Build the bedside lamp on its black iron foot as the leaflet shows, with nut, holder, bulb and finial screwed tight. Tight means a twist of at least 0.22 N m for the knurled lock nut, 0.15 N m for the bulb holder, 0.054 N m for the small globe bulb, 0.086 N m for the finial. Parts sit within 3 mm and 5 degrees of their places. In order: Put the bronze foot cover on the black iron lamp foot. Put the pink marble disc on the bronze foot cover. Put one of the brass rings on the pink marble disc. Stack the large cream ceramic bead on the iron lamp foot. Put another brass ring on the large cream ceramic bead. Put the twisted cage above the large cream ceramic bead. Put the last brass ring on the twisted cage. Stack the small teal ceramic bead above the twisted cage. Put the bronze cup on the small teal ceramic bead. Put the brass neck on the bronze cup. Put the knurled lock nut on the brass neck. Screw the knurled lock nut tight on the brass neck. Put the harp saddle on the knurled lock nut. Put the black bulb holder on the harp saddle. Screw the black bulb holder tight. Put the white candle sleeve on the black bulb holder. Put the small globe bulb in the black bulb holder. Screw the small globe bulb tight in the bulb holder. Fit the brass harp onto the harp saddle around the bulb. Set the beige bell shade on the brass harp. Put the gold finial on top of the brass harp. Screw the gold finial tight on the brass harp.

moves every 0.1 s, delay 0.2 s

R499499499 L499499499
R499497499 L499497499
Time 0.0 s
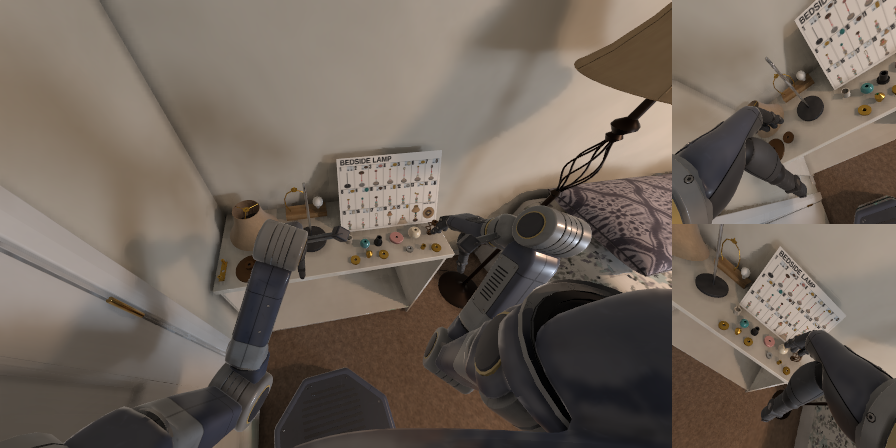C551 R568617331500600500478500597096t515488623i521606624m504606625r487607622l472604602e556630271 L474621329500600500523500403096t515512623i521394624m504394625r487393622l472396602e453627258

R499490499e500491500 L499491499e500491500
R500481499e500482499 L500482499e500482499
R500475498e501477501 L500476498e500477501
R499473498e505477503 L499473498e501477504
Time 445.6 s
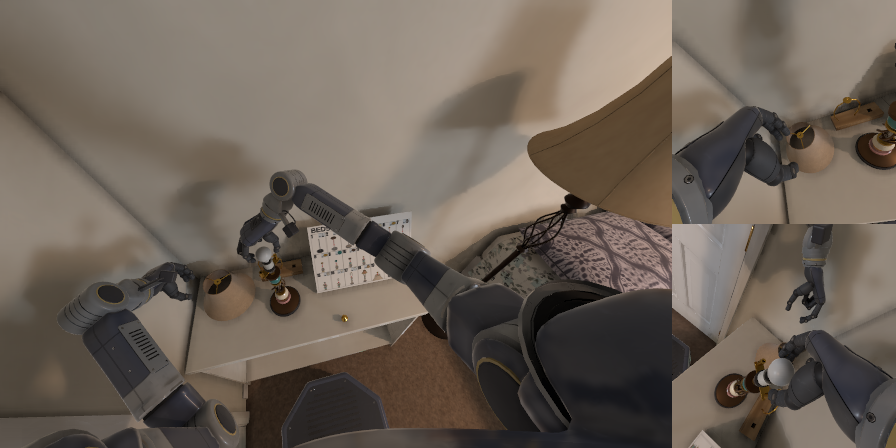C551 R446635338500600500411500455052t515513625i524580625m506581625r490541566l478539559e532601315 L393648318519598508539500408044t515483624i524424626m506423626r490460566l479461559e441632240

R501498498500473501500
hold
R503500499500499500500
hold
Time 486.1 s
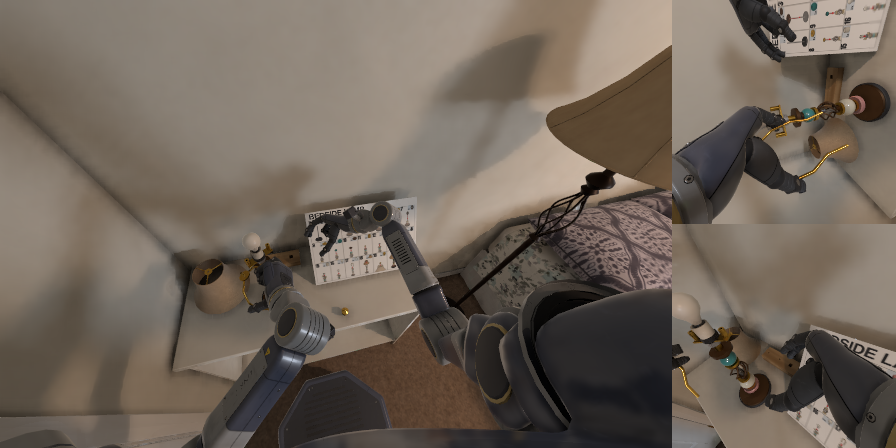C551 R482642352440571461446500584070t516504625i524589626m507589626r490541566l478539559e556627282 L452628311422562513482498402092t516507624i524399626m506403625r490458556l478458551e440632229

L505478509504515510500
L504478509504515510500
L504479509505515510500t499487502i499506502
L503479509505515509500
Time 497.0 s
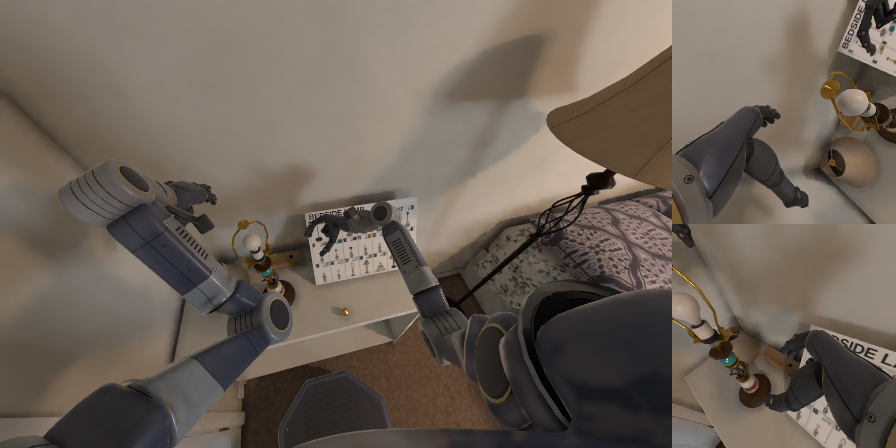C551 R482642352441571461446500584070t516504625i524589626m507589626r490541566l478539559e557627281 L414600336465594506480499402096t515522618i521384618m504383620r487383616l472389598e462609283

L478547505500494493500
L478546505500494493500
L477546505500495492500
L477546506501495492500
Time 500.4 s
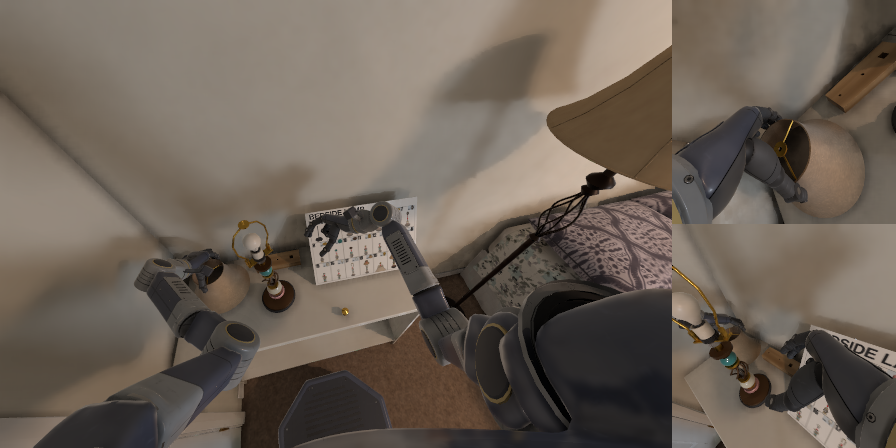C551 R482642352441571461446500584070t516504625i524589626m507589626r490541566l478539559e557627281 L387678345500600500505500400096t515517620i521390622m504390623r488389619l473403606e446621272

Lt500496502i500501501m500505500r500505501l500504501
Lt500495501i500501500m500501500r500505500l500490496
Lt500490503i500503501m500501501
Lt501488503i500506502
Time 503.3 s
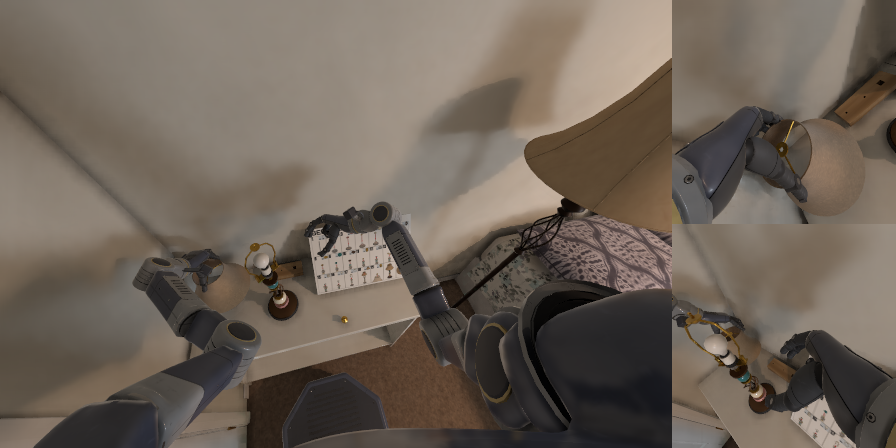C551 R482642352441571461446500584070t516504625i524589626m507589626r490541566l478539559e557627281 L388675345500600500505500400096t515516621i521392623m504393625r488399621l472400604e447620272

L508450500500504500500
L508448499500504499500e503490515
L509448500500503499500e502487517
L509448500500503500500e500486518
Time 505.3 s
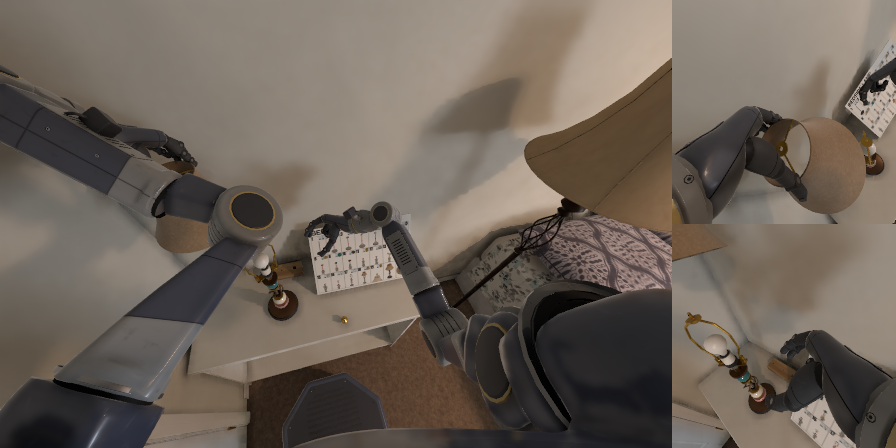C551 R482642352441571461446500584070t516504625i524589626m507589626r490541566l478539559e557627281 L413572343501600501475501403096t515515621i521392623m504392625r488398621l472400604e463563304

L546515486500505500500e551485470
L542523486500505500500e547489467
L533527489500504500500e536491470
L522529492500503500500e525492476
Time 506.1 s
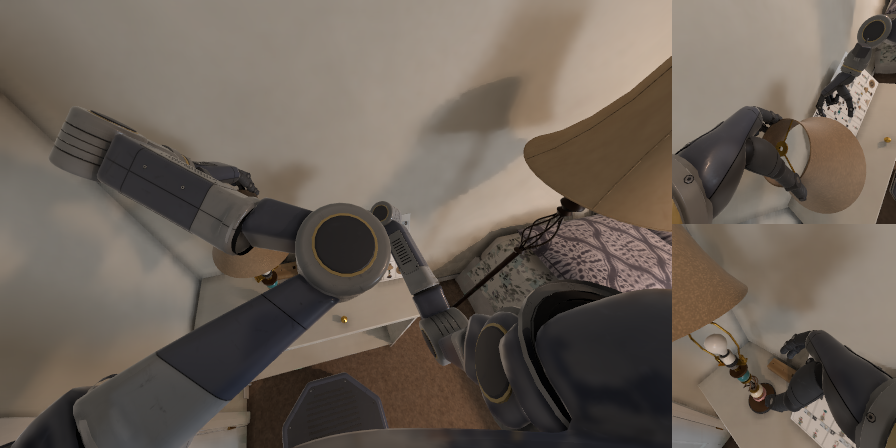C551 R482641352440570461446500584070t516504625i524589626m507589626r490541566l478539559e556627281 L444587335500600500462500407096t515514621i521391623m504392625r488398622l472400604e498550283

L500531498
L500531497e500516499
L500531498500500500500e500514499
L499530499
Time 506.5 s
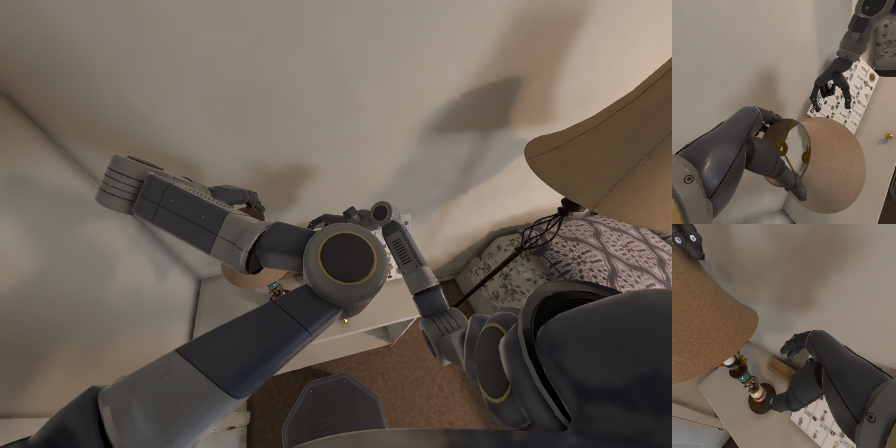C551 R482641352441571461446500584070t516504625i524589626m507589626r490541566l478539559e557627281 L444602335500600500462500407096t515514621i521391623m504392625r487398622l472400604e499558282

L499528499e499522498
L499524498
L499514498i500506502m499503501r501500500
hold
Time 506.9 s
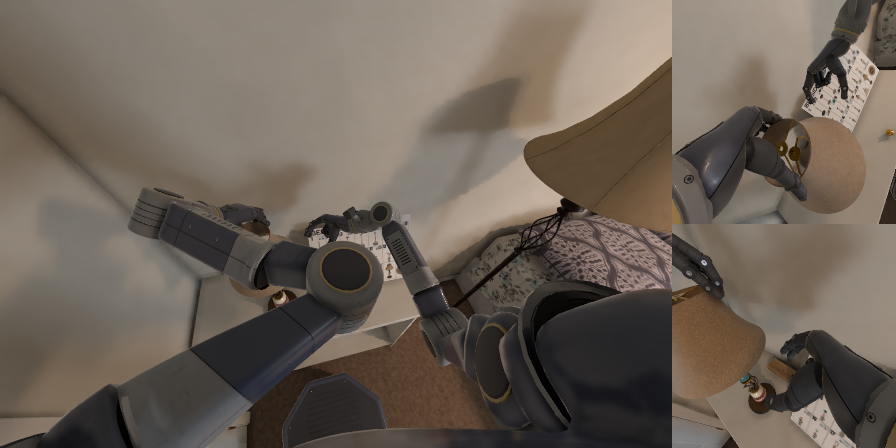C551 R482642352440570461446500584070t516504625i524589626m507589626r490541566l478539559e557627281 L444616335500600500462500407096t515514621i521391623m504392625r487398622l472400604e499566281

L500500498
hold
hold
L499499499
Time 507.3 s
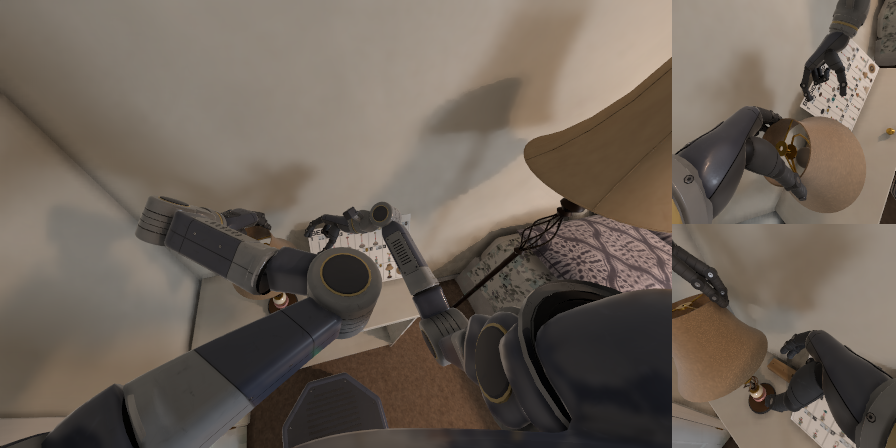C551 R482642352440570461446500584070t516504625i524589626m507589626r490541566l478539559e556627281 L444618335500600500462500407096t515514621i521392623m504392625r488398622l472400604e499569281

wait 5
L499499498
hold
hold
hold
L499500499500500503500
L499502500500500505500
L500504500500500504500
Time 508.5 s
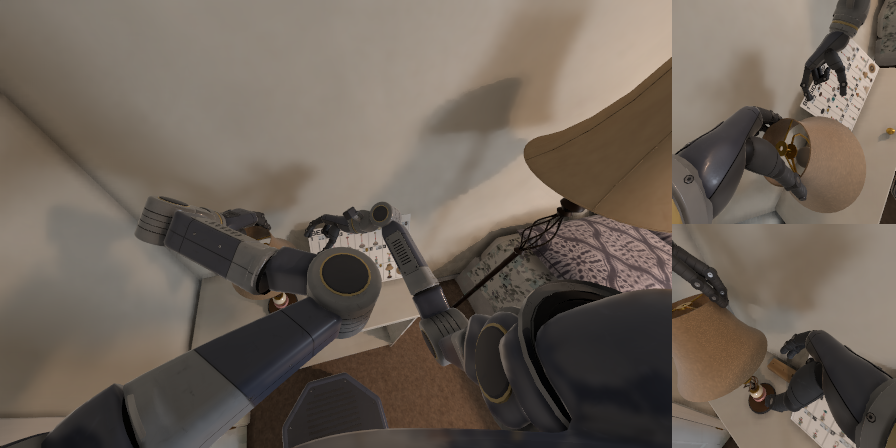C551 R482642352440571461446500584070t516504625i524589626m507589626r490541566l478539559e557627281 L444618335500600500462500407096t515514621i521392623m504392625r488398622l472400604e499569281

L500505499499500502500i501504502m500505501r500501500
L499506498
L499506498
L500506499
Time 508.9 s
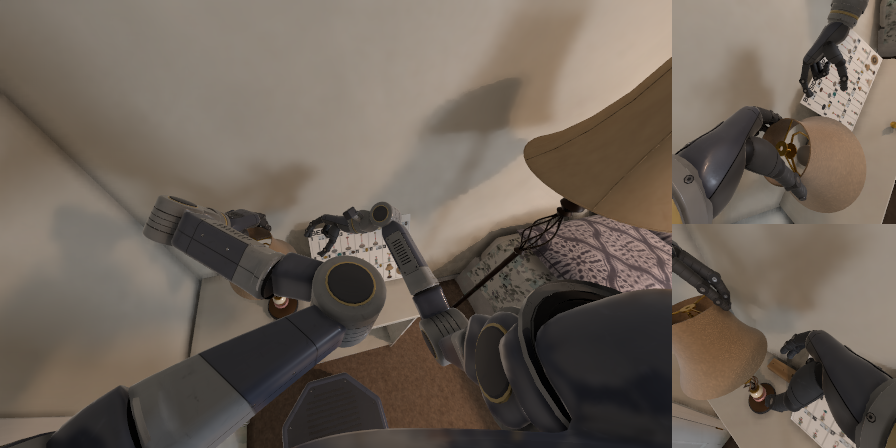C551 R482642352440570461446500584070t516504625i524589626m507589626r490541566l478539559e556627281 L444620335495600499462497407096t515514621i521392623m504392625r488398621l472400604e500571279

L499508498
L499508498
L499509499
hold
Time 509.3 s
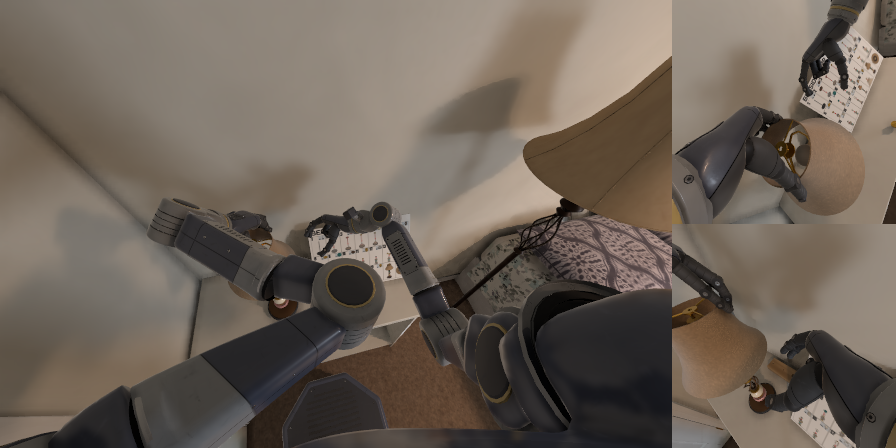C551 R482642352440571462446500584070t516504625i524589626m507589626r490541566l478539559e556627282 L444621336494600500463498407096t514515621i521391623m504393625r488398621l472400604e500572279

Lt501491503i500506502m500503500r500502500
hold
hold
L498504497
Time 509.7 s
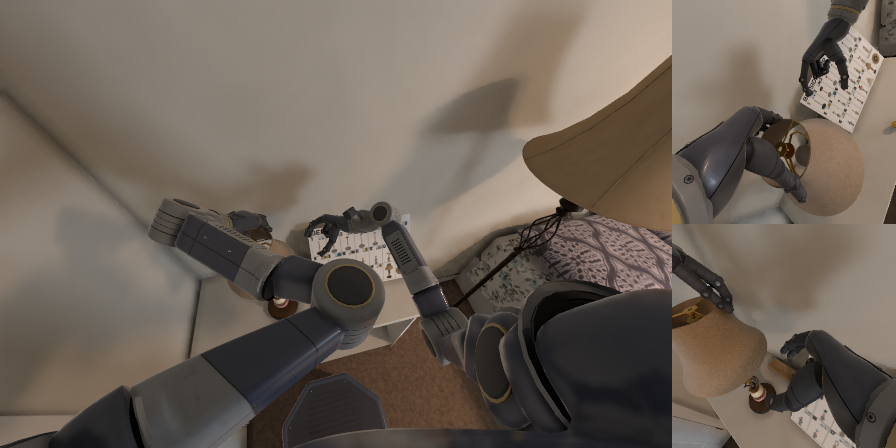C551 R482642353440571462446500584070t516504625i524589626m507589626r490541566l478539559e556627282 L444621336494600500463498407096t514516621i521391623m504393625r488398621l472400604e500573279

L498499497
L498495498
L499491497e500492502
L500491496
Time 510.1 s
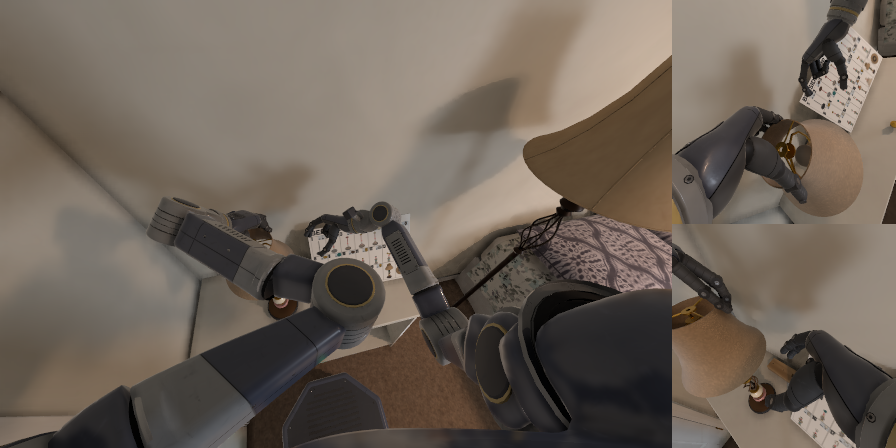C551 R482642352440570461446500584070t516504625i524589626m507589626r490541566l478539559e556627282 L444621336494600499462497407096t515517620i522392623m504393625r488399621l472400604e500572279

L500495497501500500500
L500498498
hold
hold
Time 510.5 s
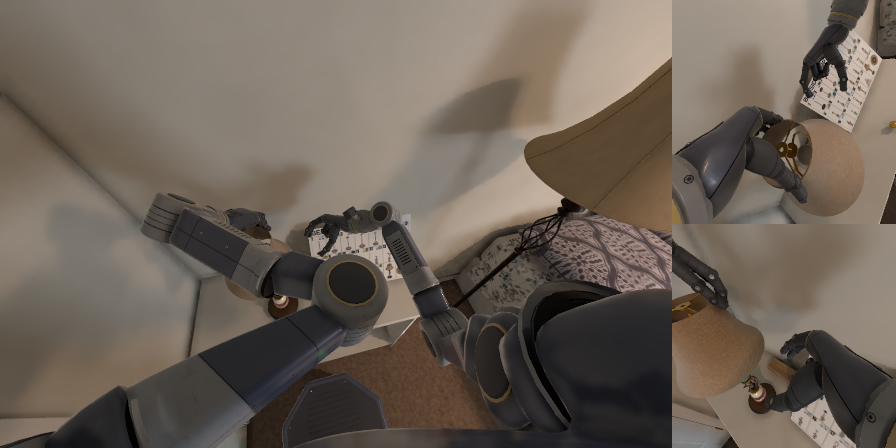C551 R482642352441571461446500584070t516504625i524589626m507589626r490541566l478539559e557627281 L444618335494600499463497407096t515516620i522392623m504394625r488399621l472400604e501570278

Lt499491504
hold
hold
L500500498500500498500
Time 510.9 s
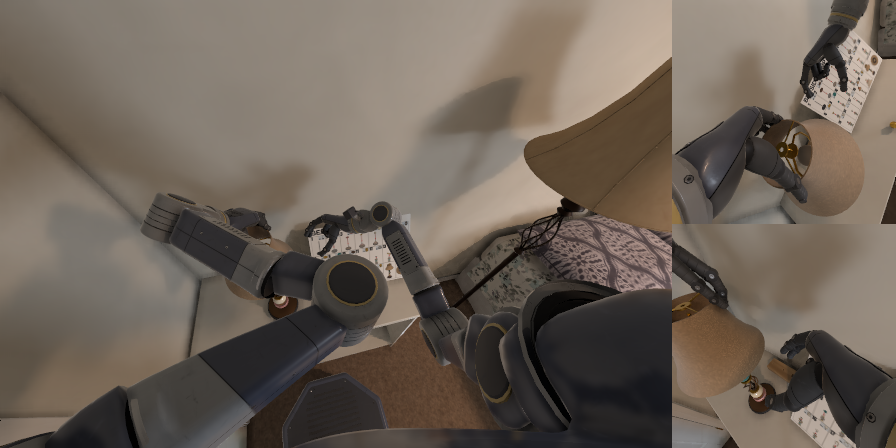C551 R482642352440570461446500584070t516504625i524589626m507589626r490541566l478539559e557627281 L444618335494600499462497407096t515516620i522392623m504394625r488399621l472400604e501570278

L501501498499500496500
L501503499499500496500
L500505499
L499506499
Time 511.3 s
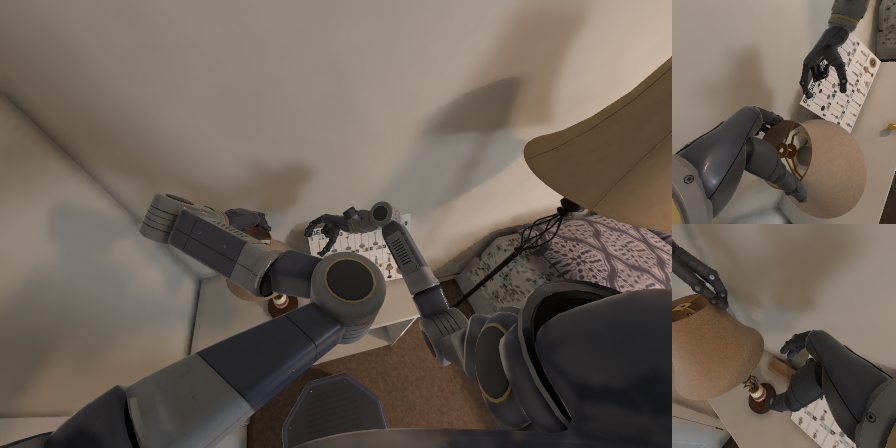C551 R482642352440571461446500584070t516504625i524589626m507589626r490541566l478539559e556627281 L444618335496600499462498407096t514516621i521393624m504395625r488400621l472400604e500570280

L499506498
L500505498
L500505498
L500504499t500491503i499504502m500502501r500499500
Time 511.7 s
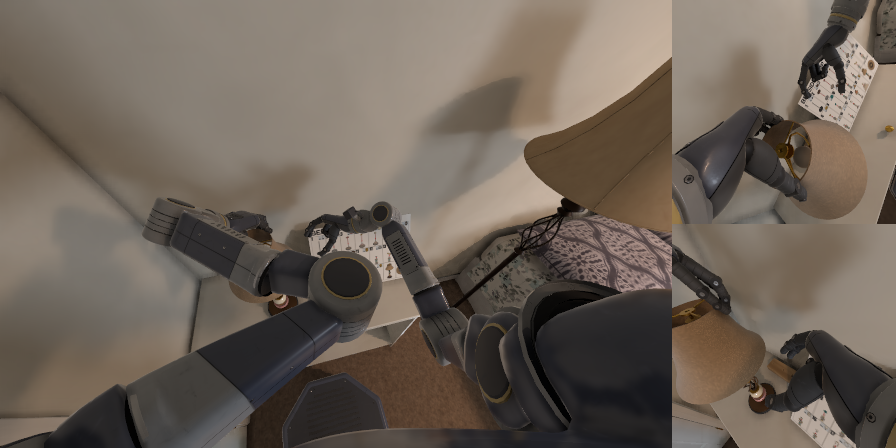C551 R482642352440571461446500584070t516504625i524589626m507589626r490541566l478539559e557627281 L444621335499600498462498407096t514516622i521394624m504395625r488400621l472400604e499571280

hold
L499500499
hold
hold
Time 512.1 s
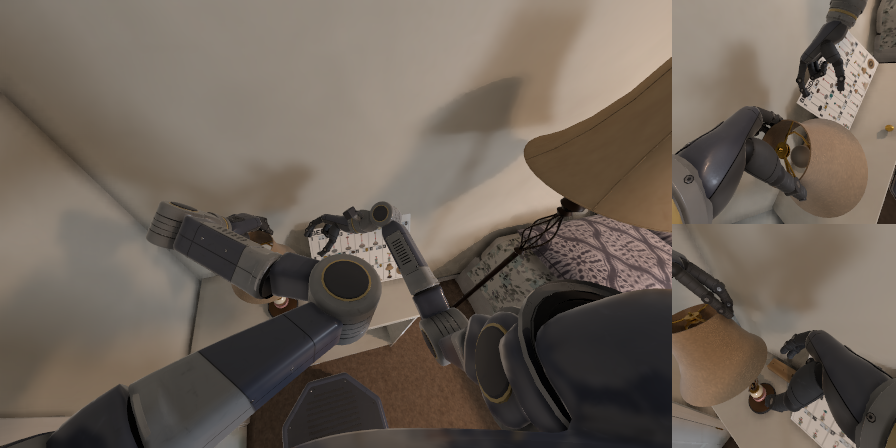C551 R482642352440571461446500584070t516504625i524589626m507589626r490541566l478539559e557627281 L444623335499600498462498407096t514515622i521394624m504394625r488399621l472400604e499572280

hold
L499501499t500493502m500505501r500501500
L498503499
hold
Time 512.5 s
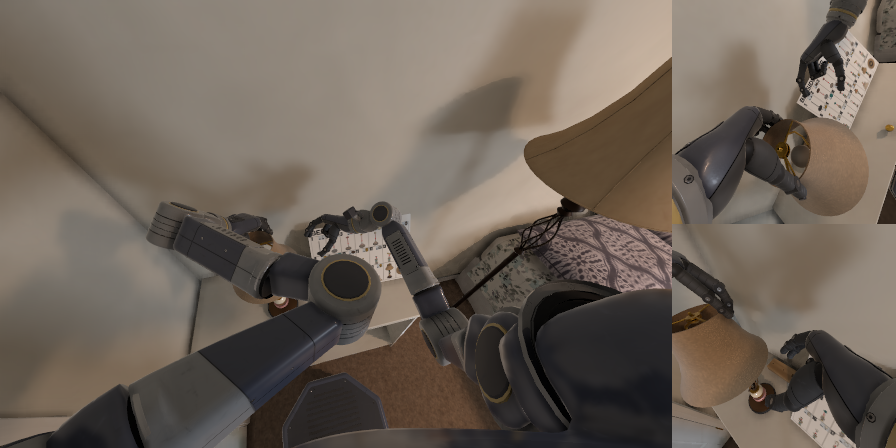C551 R482642352440571461446500584070t516504625i524589626m507589626r490541566l478539559e557627281 L444623335499600498462498407096t514514622i521394624m504394625r488399621l472400604e499572280

hold
L499502498t500496501i500503501m500503500
Lt500498500i500501500m500501500
Lt500501500i500499500m500499500r500499500
L499500498t500502499i500497499m500497499r500497500l500498499
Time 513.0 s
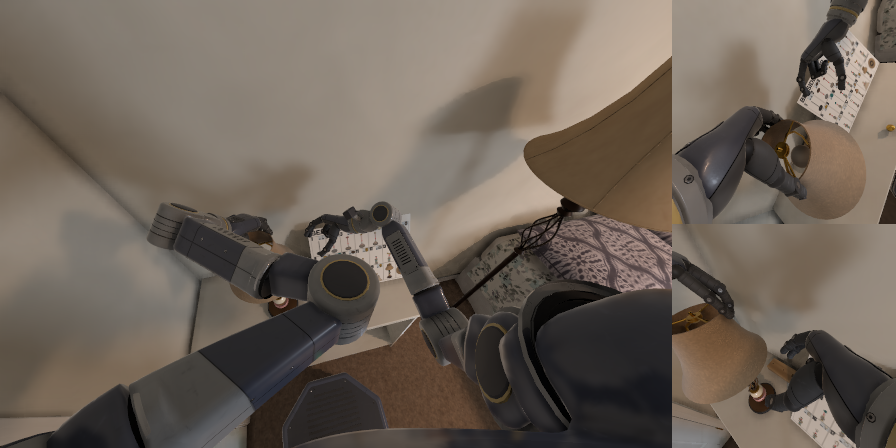C551 R482642352440570461446500584070t516504625i524589626m507589626r490541566l478539559e556627281 L444623335499600499462498407096t514514622i521394624m504394625r488399621l472400604e499572280

L499492498t500503498i500496498m500496498r500496500l500497498
L497483499t500504497i500496497m500495497r500495500l500496498e498490505
L492475501t500507496i500490494m500492495r500487494l500490493e495485510
L486473504i500489494
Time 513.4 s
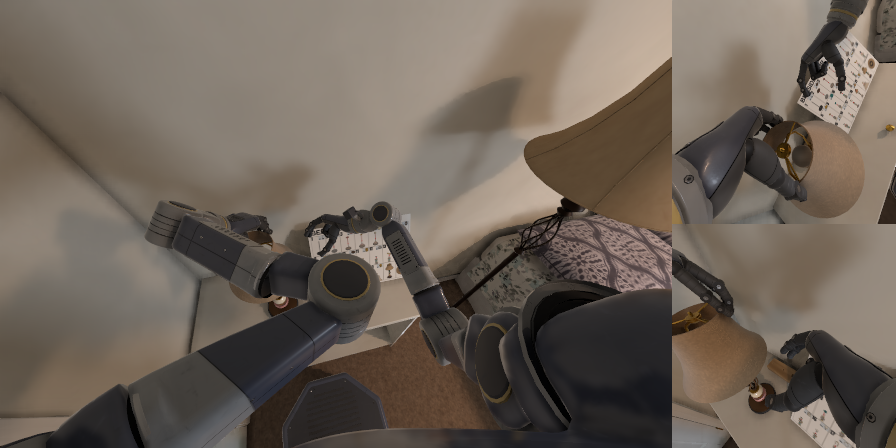C551 R482642352440570461446500584070t516504625i524589626m507589626r490541566l478539559e556627281 L444622335499600498462498407096t514516621i521393624m504391624r488397621l472398604e499572280

L484477505t501503498r500491495
L485484505i500494496
L491492502
L497497499i501496497l499496497
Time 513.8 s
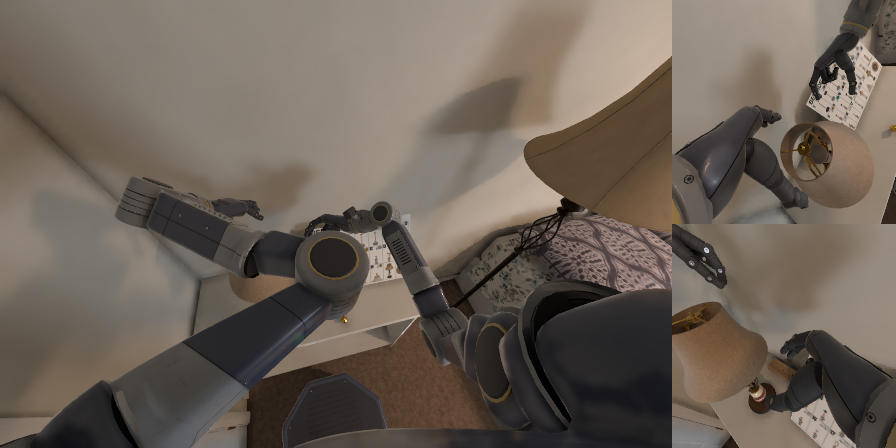C551 R482642352440570461446500584070t516504625i524589626m507589626r490541566l478539559e556627281 L438611337499600498462498407096t515522617i521386621m504384619r488384616l473391599e495566285

Li501496497
L500499498i501496497
Li500496497l499497497
L498499500i500496497
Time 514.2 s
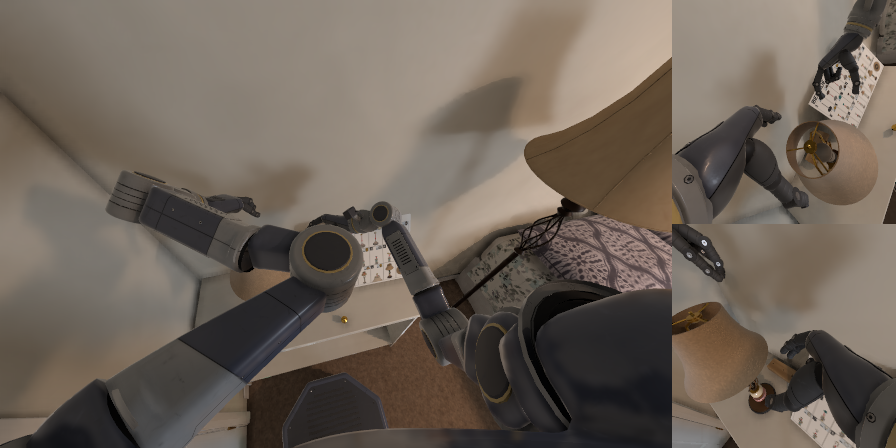C551 R482642352441571461446500584070t516504625i524589626m507589626r490541566l478539559e557627281 L437610338499600498462498407096t515522617i521386620m504383619r488383615l473390598e494565287

L494498501501498500500i500496497
L489496501502496500500i500496497e494509504
L484494502503495500500i500496497e489519506
L480493503504494500500i500496497e486524507
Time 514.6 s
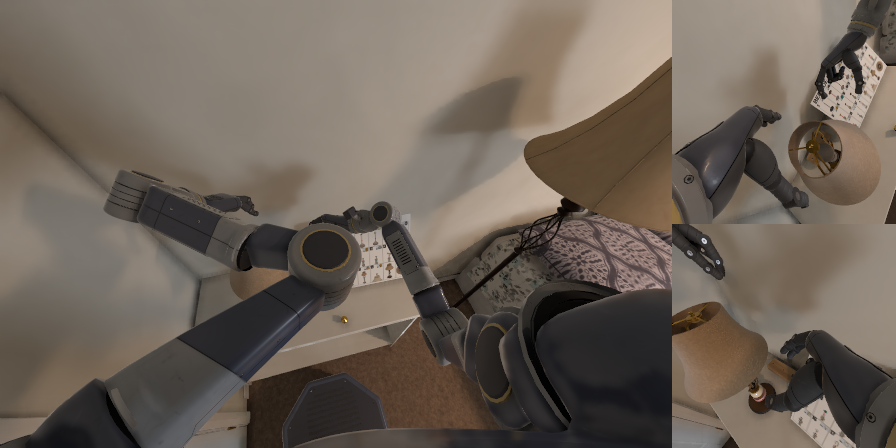C551 R482642352440570461446500584070t516504625i524589626m507589626r490541566l478539559e557627281 L435609339499600499464499407096t515522617i521386620m504383619r488383615l472389598e493565288

L478492503504493500500e481525508
L477491503504493500500e478531507
L477491502505493500500e474535505
L479493500504492498500e470538502
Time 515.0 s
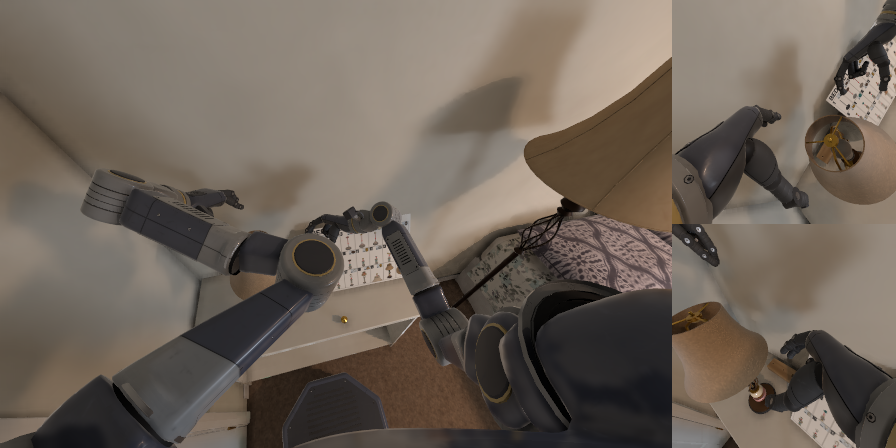C551 R482642352440570461446500584070t516504625i524589626m507589626r490541566l478539559e557627281 L427606341498600504473504404096t515522617i521386620m504383619r488383615l472389598e487575290

L482495498504491496500e467540498
L486499495503492495500e465541493
L492503492501494494500e463542488
L494508489499494492500e462541484
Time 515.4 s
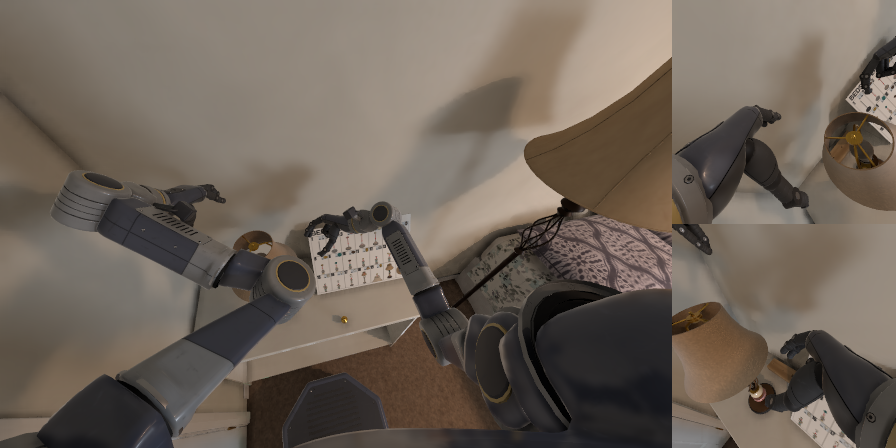C551 R482642352440571461446500584070t516504625i524589626m507589626r490541566l478539559e557627281 L418603341501599510486510402096t515522617i521385620m504383619r488383615l472389598e474591291

L487510485500488487500e460538480
L474507482504479482500e460534476
L466504478508474480500e462531471
L467503474509474479500e467529466
